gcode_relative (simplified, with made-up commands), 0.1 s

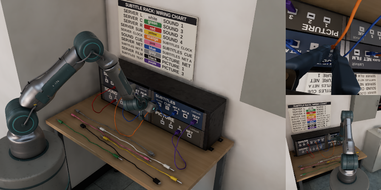R 634 -332 181, 85 -6 -53, 15 98 14, 10. Base. Camera -738 -980 1170, 76 40 -52, 46 -89 -1

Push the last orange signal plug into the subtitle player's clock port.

G91 G1 X1.3 Y-0.5 Z-1.0 A0.0 B0.0 C0.0 S7.2
